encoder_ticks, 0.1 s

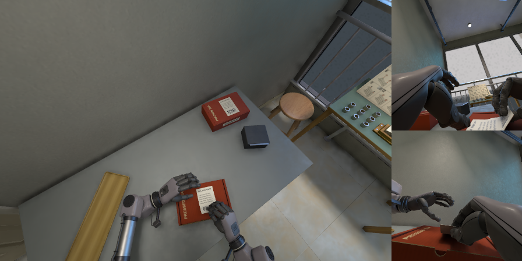R joints -38 3 96 138 -44 -115, 250 -60 105, 57 66 -49, 68 -5 73, 0, tips 16 41 124, 21 52 125, 5 55 124, -12 63 121, -30 55 109. L joints -16 2 95 106 -68 -84, 324 10 153, 16 -89 -44, -47 32 -82, 70, tips 15 -5 125, 24 -89 126, 5 -90 126, -15 -89 122, -36 -87 110. Torso joints 592. Base. Head 0 63. Camera 223 0 905, 45 0 -89, 0 -100 0
1614,2078,3142,3617,1542,741,0,16,41,124,21,52,125,5,55,124,-12,63,121,-30,55,109,1862,2071,3133,3252,1276,1094,70,15,-5,125,24,-89,126,5,-90,126,-15,-89,122,-36,-87,110,592,0,0,2048,2047,2766

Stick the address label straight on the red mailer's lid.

1614,2078,3142,3617,1542,742,0,18,45,122,21,47,123,5,55,124,-12,62,121,-30,55,109,1882,2036,3108,3218,1272,1090,70,15,-5,125,24,-89,126,5,-89,126,-14,-89,122,-36,-89,109,592,0,0,2048,2048,2766
